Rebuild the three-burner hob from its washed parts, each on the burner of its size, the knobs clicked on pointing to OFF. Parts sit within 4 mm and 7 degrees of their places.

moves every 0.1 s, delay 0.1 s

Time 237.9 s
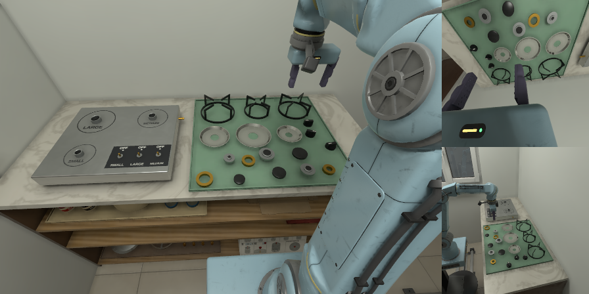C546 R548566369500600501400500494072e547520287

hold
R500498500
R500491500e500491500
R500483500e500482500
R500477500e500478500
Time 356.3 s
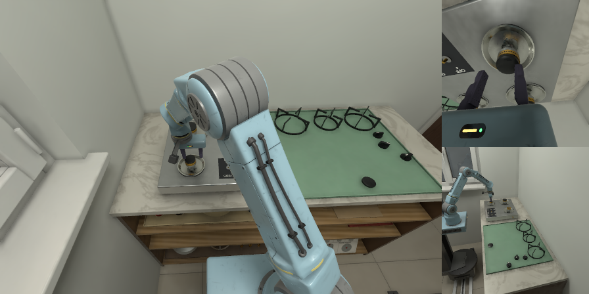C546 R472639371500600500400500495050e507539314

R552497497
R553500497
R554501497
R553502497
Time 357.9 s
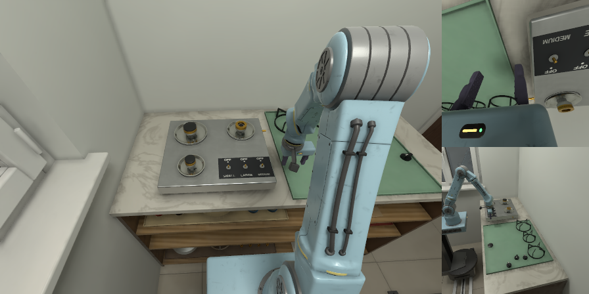C546 R563644366500600500400500495059e549531315

R554508498
R554507498500500500500
R553507497e527510508
R552508497
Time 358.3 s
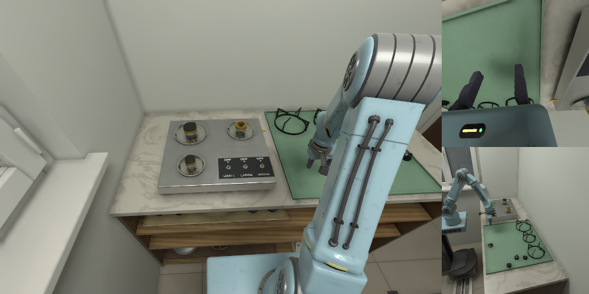C546 R587647365500600500400500495059e562534318

R553508497
R554508497
R554509497
R553510498
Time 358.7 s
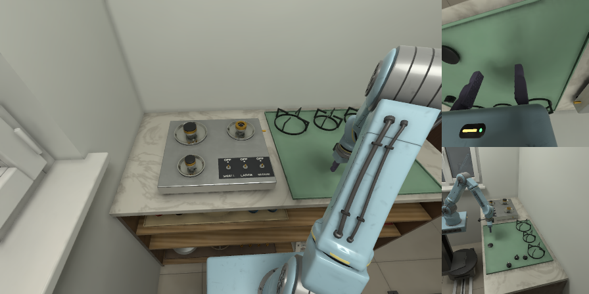C546 R614651363500600500400500495059e579541321

R552510498
R550510498
R541510498
R529509498
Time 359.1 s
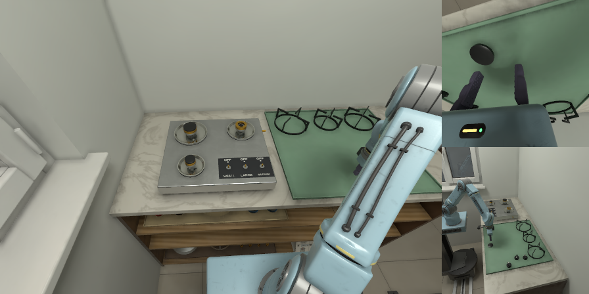C546 R636656362500600500400500495059e593550323

R516506499500500500500
R506503500
hold
hold
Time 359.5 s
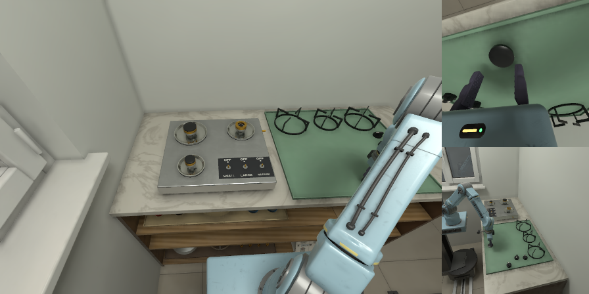C546 R642658362500600500400500494059e596552323

hold
R500500500
R500503499
R500509498
R500514498
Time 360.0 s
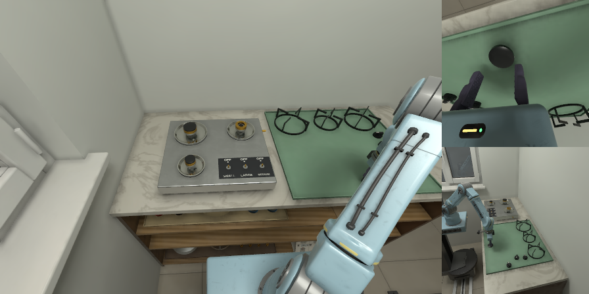C546 R642659361500600500400500495059e596553323

R500518498
R500517499
R500513500
R500508500500500500460
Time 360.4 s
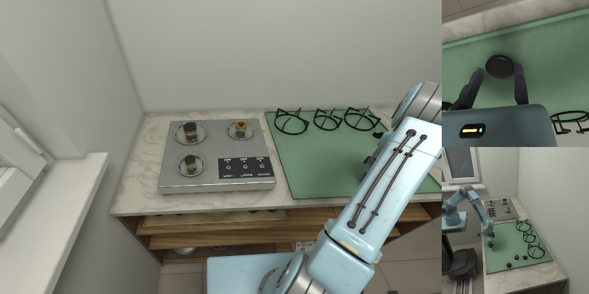C546 R642666361500600500400500495059e598556325

R501503500500500500460
R502501500500500500460
R501500500500500500460
R500500500500500500490
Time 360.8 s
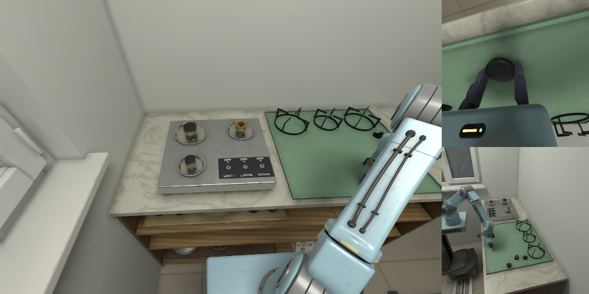C546 R643667361500600500400500495048e599557325

R500500500500500500490
R500500500500500500490
hold
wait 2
R500494500
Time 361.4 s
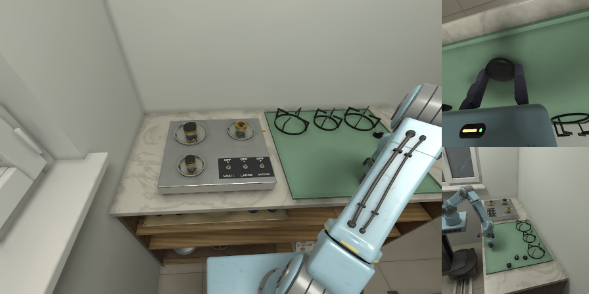C546 R643667361500600500400500495048e599557325

R498488501
R491481505
R480478510
R468477516
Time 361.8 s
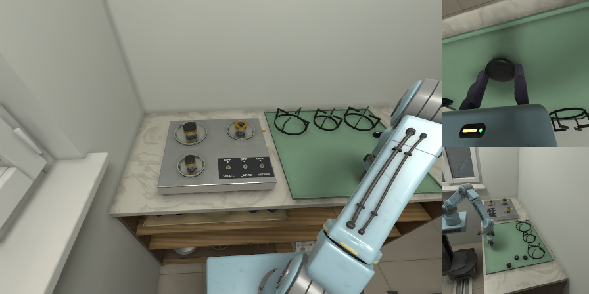C546 R640661362500600500400500495048e597554324

R459477520
R455479523
R454481523
R453482524
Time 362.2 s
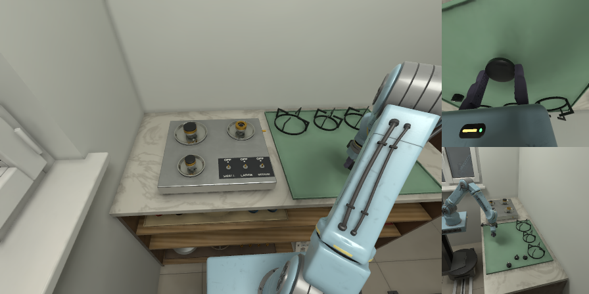C546 R619651373500600500400500495048e580545326

R452484523
R452484524
R453485523
R453485524
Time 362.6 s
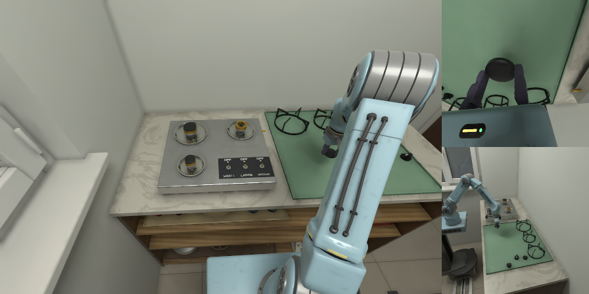C546 R600644382500600500400500495048e570543327

R453486524e470498505
R452486524
R452487524
R453487524
